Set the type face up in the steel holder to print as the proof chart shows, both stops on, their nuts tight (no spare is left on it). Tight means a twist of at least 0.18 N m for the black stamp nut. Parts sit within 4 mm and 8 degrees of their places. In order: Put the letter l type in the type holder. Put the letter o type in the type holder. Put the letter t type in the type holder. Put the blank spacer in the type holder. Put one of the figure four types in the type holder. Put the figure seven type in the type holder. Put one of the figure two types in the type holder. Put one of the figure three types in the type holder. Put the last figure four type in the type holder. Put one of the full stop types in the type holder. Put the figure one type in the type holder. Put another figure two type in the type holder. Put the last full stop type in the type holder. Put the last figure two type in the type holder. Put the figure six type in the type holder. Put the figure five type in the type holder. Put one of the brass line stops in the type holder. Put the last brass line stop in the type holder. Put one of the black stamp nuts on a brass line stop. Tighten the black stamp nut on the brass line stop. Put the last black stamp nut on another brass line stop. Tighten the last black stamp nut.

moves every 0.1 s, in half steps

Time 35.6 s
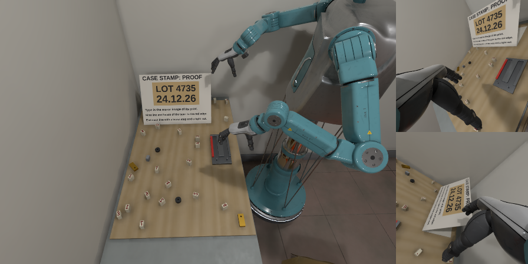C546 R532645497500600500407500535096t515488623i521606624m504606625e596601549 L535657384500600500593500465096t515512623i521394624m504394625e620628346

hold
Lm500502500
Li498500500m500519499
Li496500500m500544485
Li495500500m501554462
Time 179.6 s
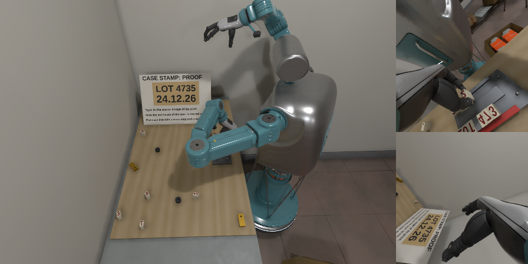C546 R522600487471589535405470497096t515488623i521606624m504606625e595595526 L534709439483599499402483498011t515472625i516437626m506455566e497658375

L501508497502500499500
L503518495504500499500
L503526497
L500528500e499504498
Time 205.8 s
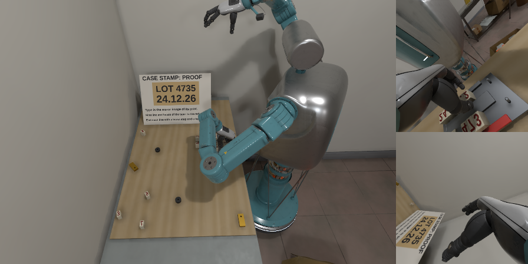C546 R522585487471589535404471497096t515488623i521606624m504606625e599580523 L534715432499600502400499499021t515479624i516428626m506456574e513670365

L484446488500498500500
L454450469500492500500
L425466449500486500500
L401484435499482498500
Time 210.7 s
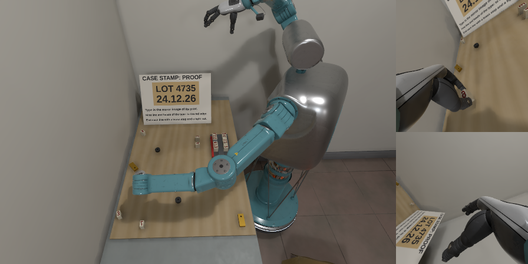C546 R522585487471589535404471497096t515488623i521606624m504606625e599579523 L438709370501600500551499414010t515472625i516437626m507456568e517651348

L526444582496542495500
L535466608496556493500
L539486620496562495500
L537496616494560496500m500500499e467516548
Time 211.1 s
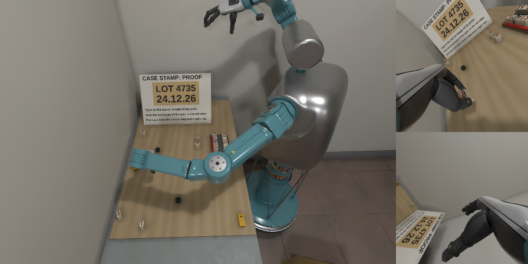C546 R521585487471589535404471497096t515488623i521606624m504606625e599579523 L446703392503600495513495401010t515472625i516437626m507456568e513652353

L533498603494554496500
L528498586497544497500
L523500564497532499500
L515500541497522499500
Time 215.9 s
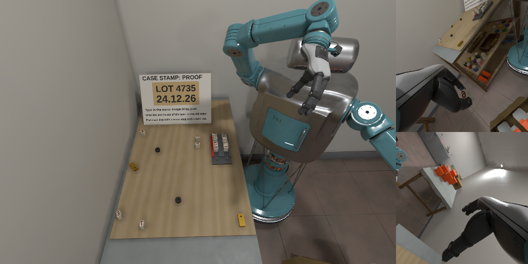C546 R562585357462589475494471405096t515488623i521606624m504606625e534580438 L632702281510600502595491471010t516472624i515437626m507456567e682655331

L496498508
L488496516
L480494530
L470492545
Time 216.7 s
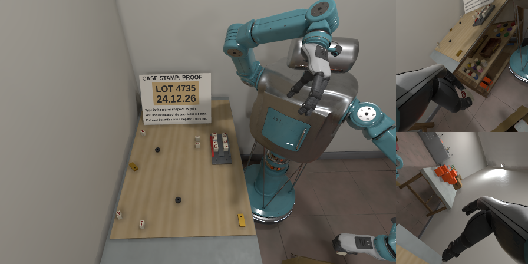C546 R562585357462589475494471405096t515488623i521606624m504606625e534580438 L616698304510599501595490472010t516472624i515437626m507456567e690655334

L423482613
L423480613503498501500e485502492
L422480611e471510488
L422480611500498500500
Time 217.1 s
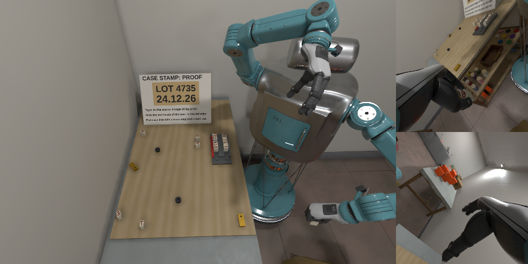C546 R562585357462589475494471405096t515488623i521606624m504606625e534580438 L600694327510599501596490473010t516472624i515437626m507456567e687656333

L423480613500498500500
L423480613
L423480613500498500500
L423482613500496500500
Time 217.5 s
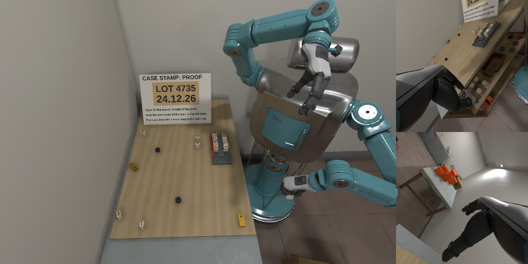C546 R562585357462589475494471405096t515488623i521606624m504606625e534579438 L584690351511599501596490474010t516472624i515437626m507456567e671662329

L423484613
L423488613500496500500
L422494611500494500500
L423498613499492498500
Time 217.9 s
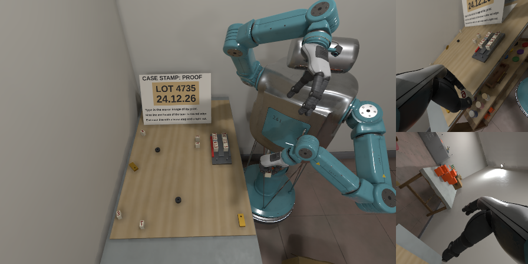C546 R562585357462589475494471405096t515488623i521606624m504606625e534579438 L568688375512599501597489478010t516472624i515437626m507456567e644666330

L423506613499492498500
L423514613497490499500
L425522612497488499500
L424530611497486499500
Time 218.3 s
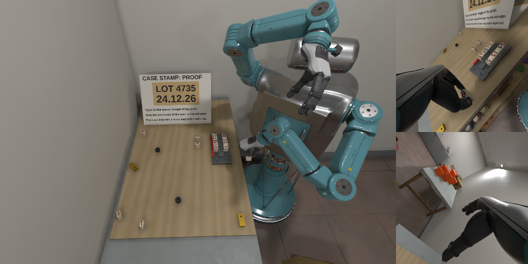C546 R562585357462589475494471405096t515488623i521606624m504606625e534579438 L552692399514599500598486486010t516472624i515437626m507456567e616668342

L424536611497484497500e401494583
L427542607499482496500e406464574
L436544594499484496500e422444563
L445546577499486498500t499494499e440458561
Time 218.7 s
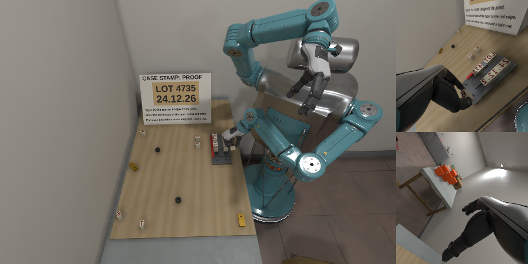C546 R562585358462589475494471405096t515488623i521606624m504606625e534580438 L537700420517598500598483498010t516472624i515437626m507456567e597661359

L460544553500490500500e464488552
L476542531
L489532512501498502500
L497520503
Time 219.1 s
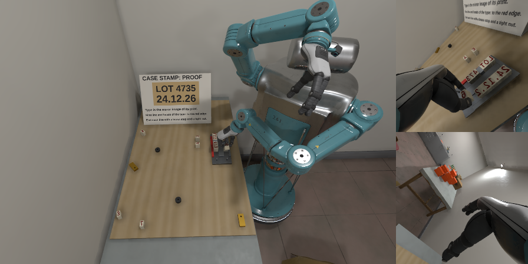C546 R562585357462589475494471405096t515488623i521606624m504606625e534580438 L533708426517599500598483502010t514472624i515437626m507456567e592661367

hold
L500504500
hold
hold
hold
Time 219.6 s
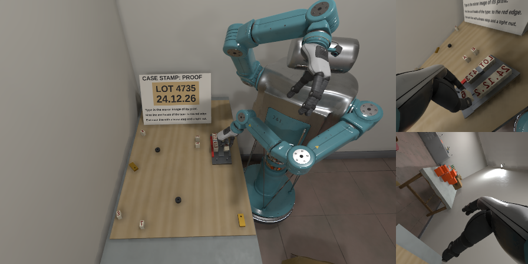C546 R562585357462589475494471405096t515488623i521606624m504606625e534580438 L533709426517599500599483502010t514472624i515437626m507456567e592662367

L501514502501498497500
L499528503503494497500
L499532503
L499530503
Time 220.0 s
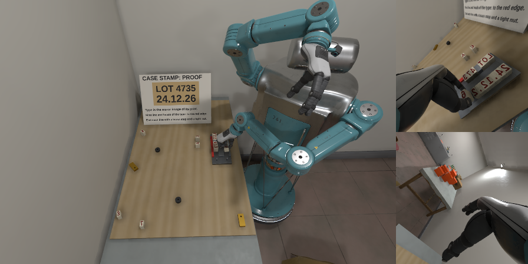C546 R562585357462589475494471405096t515488623i521606624m504606625e534580438 L533713427518598502598482504010t514472624i515437626m507456567e592664368

L501522502t502494499
L499514503e504516507
L496506501e503518510
L494502502499500503500e504516507
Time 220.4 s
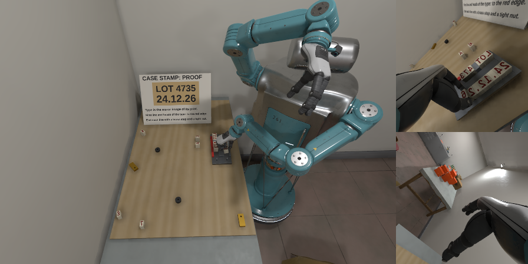C546 R562585357462589475494471405096t515488623i521606624m504606625e534580438 L532717427518598502598482504010t516472624i515437626m507456567e593668369

L501502502498500513500e511518494
L507502502499500523500e523530486
L511506503499500523500
L509506503500500519500e523532495
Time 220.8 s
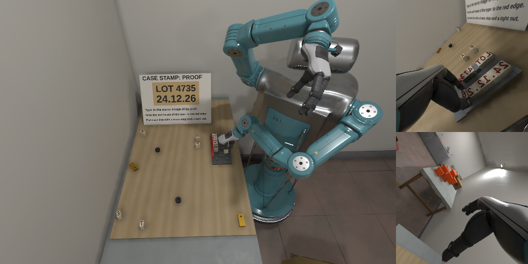C546 R562585357462589475494471405096t515488623i521606624m504606625e534580438 L533717428506600501600494504010t516472625i515438625m507456567e597673368

L505506503e520530502
L501506504501500504500t500495499i501504499e513522506
L501504502t500498500i500501500e506512504
Lt501501500i500499500
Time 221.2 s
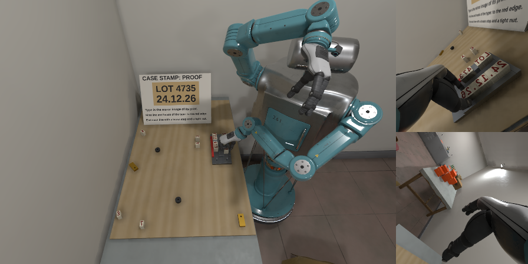C546 R562585357462589475494471405096t515488623i521606624m504606625e534580438 L533718428501600502600499504011t515473625i515437626m507456567e600677368

Lt501501500i500499500
Lt501502500i500498500
Lt501502500i500498500
Lt500505500i500493500m500500501
Li500493500m500501503
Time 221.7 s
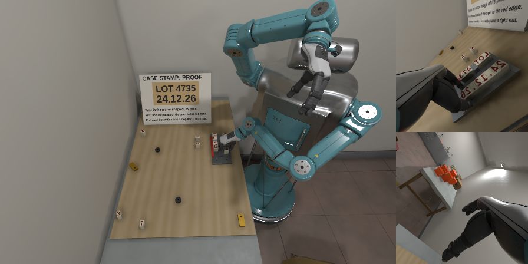C546 R562585357462589475494471405096t515488623i521606624m504606625e534580438 L534718428501600502600499504016t516476625i515433626m507456567e600677368

Lt500502500m500500505
Lm500500505
Lm500500504
hold
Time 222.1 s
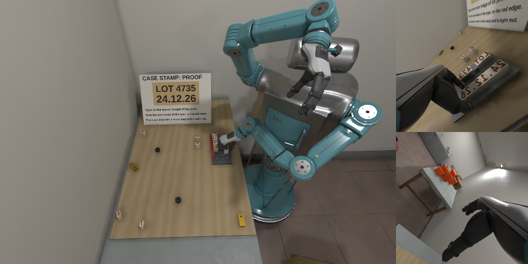C546 R562585357462589475494471405096t515488623i521606624m504606625e534580438 L534718428501600502600499504021t515478625i515428626m507457573e600677368

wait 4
L498500501
hold
hold
hold
Rm500499500
Ri498500500m500485500
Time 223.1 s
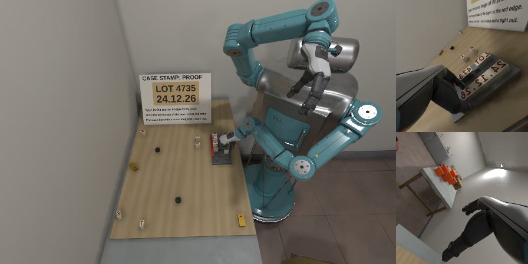C546 R562585357462589475494471405096t515488623i521606624m504606625e534580438 L533718428501600502600499504021t515478625i515428626m507457574e599677368

Ri496500500m500453485
Ri495500500m501445465
Rm502460454
Ri498500500m502484465
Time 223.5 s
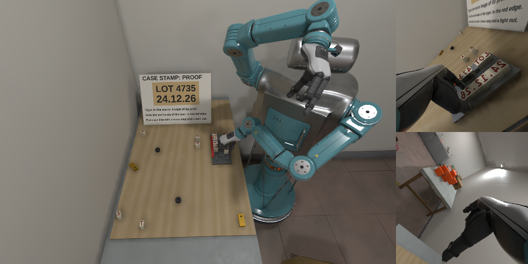C546 R562585357462589475494471405074t515488623i516605624m505548591e534580438 L533718428501600502600499504021t515478625i515428626m507457574e599677368

hold
hold
hold
R493506504500504500500t500505501i500495501 L499490498
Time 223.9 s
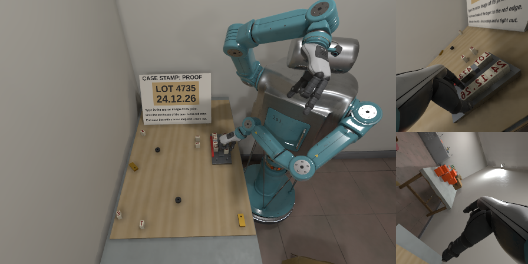C546 R562585357462589475494471405072t515488623i516606624m506544575e534580438 L533718428501600502600499504021t515478625i515428626m507457574e599677368

R483514512502506499500t500511501i500489501 L499476498
R469526522502512499500t500512501i500488501 L501456496
R455536531502518499500t500513500i500488500 L505442488500502500500
R438548543503524497500t500512500i500487500 L512434460498508501500e501454451
